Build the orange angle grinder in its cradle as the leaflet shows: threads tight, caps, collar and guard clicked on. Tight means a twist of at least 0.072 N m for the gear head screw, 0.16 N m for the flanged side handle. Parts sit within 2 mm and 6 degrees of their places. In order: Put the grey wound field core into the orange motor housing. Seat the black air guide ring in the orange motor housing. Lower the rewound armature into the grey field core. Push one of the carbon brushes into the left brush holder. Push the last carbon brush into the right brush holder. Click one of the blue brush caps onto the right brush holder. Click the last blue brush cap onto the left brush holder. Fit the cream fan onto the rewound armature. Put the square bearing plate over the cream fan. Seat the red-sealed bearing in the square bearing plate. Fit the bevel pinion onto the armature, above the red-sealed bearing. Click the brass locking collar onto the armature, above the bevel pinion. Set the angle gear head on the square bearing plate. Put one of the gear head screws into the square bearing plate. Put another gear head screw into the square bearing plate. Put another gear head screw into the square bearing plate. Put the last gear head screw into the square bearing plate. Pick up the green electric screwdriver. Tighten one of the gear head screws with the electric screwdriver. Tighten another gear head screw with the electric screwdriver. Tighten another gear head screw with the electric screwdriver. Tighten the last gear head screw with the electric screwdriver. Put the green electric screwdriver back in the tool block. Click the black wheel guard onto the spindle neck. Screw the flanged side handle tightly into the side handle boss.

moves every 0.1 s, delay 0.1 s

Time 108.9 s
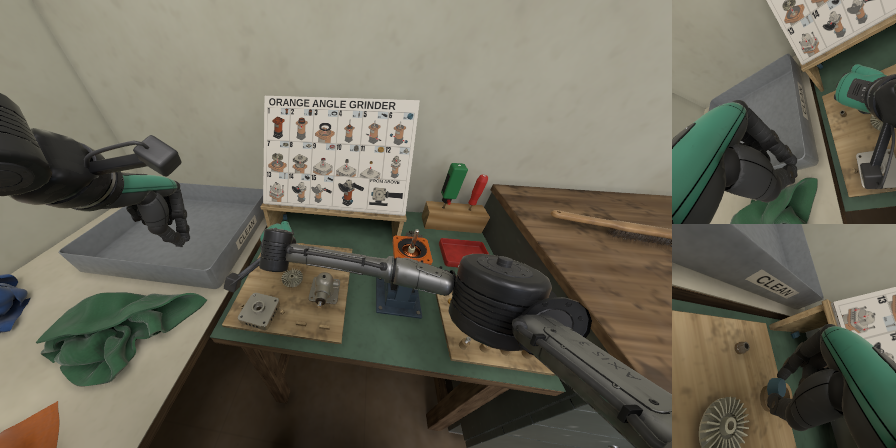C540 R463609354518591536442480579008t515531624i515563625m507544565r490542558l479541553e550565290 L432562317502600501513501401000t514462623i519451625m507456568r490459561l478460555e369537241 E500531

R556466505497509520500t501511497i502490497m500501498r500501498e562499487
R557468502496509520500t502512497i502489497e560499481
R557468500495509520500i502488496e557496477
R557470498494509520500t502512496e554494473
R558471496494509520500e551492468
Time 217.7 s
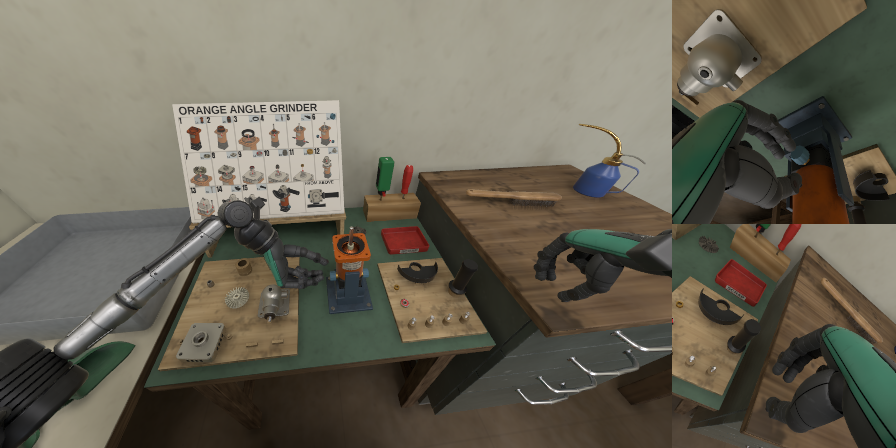C540 R587577305499600501498499600024t515527625i524566625m506566626r490540566l478539559e616566210 L484603334593535509533408521024t515473625i524434625m506434625r490460566l478461560e401578267 E500531

L478495506521512515500t500517500i500484500m500484500
L477497506521513515500t500515500i500485500m500486500
L478499506520515516500i500491500
L478500506520516516500
L478501507519517515500
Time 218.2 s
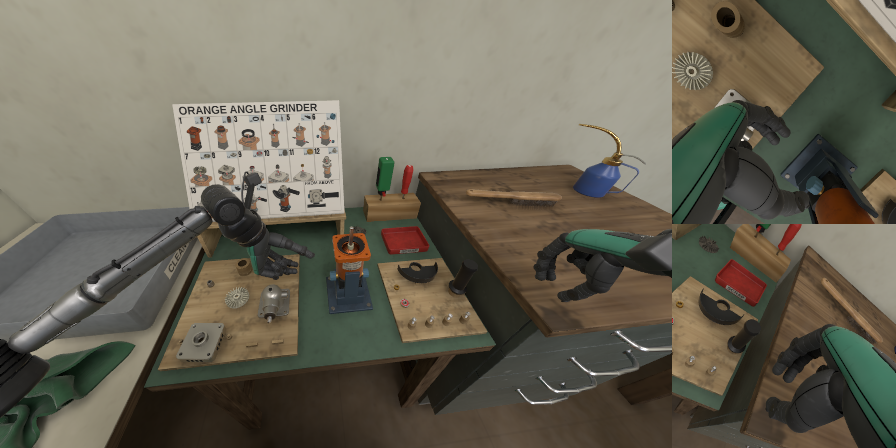C540 R587577305499600501498499600024t515527625i524566625m506566626r490540566l478539559e616566210 L471601338579561506560425472067t515494625i524412626m506412626r490460566l478461560e392570266 E500531

L478501507518517515500
L478502506517518515500
L478503506516519515500
L478503506515520515500
L478503506514521515500
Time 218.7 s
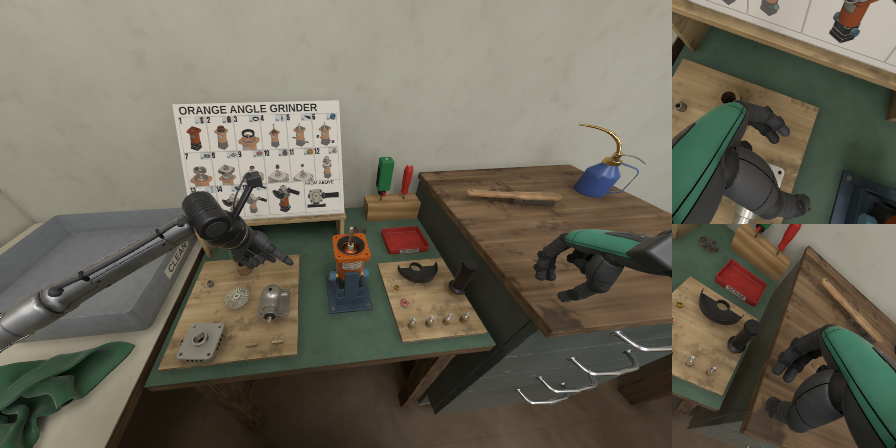C540 R587577305499600501498499600024t515527625i524566625m506566626r490540566l478539559e616566210 L460602341563578505561455435068t515495625i524412626m506412626r490460566l478461560e386566261 E500531

L478503506513522515500e486486489
L478504506512523515500
L478503507510523515500
L478504507509524514500
L478504506508525514500
